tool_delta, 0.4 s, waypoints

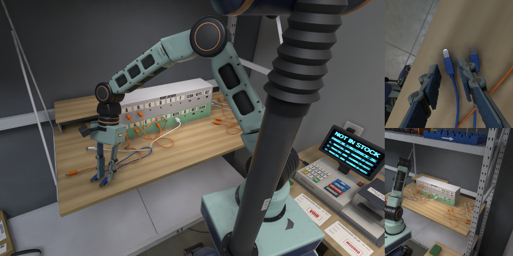R -278 547 514, -11 94 -33, -94 1 35, 30. Camera 583, 2 56 83, 100 -4 0

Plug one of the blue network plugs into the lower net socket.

R495500512500500500500
